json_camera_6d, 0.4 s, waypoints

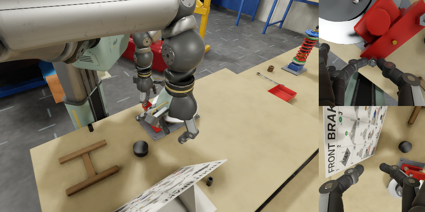R 39 73 492, -2 74 67, -79 -42 44, 28, tips 0 -24 144, 23 103 129, 0 22 146, -23 102 129. L -64 -24 898, 0 74 68, -25 65 -71, 14, tips 0 18 145, 23 -81 144, 0 -14 146, -23 -77 145. Base. Camera 707, 1 -74 -67
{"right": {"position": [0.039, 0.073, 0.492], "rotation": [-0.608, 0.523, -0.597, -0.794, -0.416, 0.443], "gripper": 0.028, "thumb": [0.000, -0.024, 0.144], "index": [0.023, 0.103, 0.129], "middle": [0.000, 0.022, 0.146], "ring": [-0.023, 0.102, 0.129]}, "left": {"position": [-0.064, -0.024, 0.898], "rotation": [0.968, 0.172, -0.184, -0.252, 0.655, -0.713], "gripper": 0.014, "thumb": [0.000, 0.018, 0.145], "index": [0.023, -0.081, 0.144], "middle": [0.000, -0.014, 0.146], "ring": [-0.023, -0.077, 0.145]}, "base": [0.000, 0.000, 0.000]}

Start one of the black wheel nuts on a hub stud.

{"right": {"position": [0.098, 0.110, 0.446], "rotation": [-0.464, 0.588, -0.663, -0.886, -0.324, 0.332], "gripper": 0.031, "thumb": [0.000, -0.025, 0.145], "index": [0.023, 0.103, 0.129], "middle": [0.000, 0.024, 0.146], "ring": [-0.023, 0.103, 0.129]}, "left": {"position": [-0.064, -0.025, 0.898], "rotation": [0.967, 0.174, -0.185, -0.254, 0.654, -0.713], "gripper": 0.021, "thumb": [0.000, 0.022, 0.145], "index": [0.023, -0.084, 0.143], "middle": [0.000, -0.020, 0.146], "ring": [-0.023, -0.080, 0.144]}, "base": [0.000, 0.000, 0.000]}
